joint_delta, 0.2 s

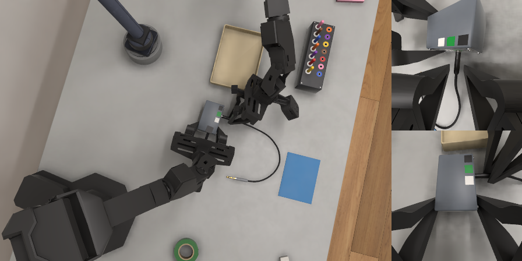R joints 43 7 133 66 34 72, 249 -148 828, -9 61 -79, 99 12 -2, 50. L joints 57 45 66 43 52 35, 302 -98 830, -25 -59 -76, -10 80 -59, 22. Camera 263 -256 1683, -5 11 -99, 92 38 0

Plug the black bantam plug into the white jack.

R500501499501501498496 L501502497500500501500
